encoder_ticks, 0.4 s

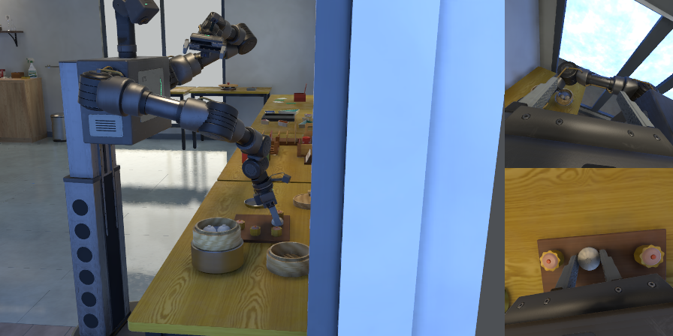R joints 79 3 -115 78 -53 -24 -32, 577 -17 771, 34 9 -93, 27 -96 0, 40. L joints 116 40 -65 144 -38 -4 -31, 324 -7 1335, 17 -94 -29, -97 -22 14, 110. Torso joints 745. Camera 838 -1639 1382, -20 95 -25, 98 21 0
2951,2077,745,2937,1447,1780,1689,40,3369,2503,1310,3685,1611,1998,1696,110,745

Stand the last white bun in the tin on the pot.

2959,2087,750,2962,1442,1775,1695,47,3369,2503,1310,3684,1611,1999,1695,110,745
